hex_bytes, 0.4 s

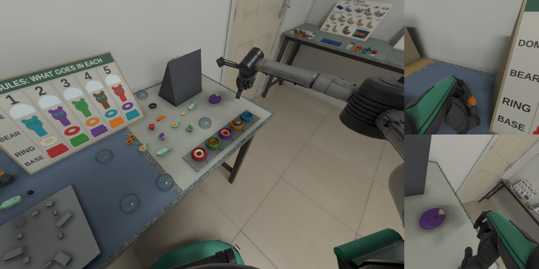R 180 410 606, 0 100 0, 28 0 96, 29, tips 16 16 107, 16 77 108, 6 44 74, -10 40 66, -22 39 60. L -605 468 217, 6 78 63, 99 4 -14, 9, tips 18 -29 107, 18 -63 108, 6 -44 65, -10 -42 58, -22 -41 53. Base. Head -14 42. Camera 488, 2 76 65, 100 -3 0

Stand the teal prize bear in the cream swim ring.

800800800800800800B298008008008008008008008008008008008008008008007C980684D8277FA7F1F1F800800800800800800800800800800800800800800800800800800800800
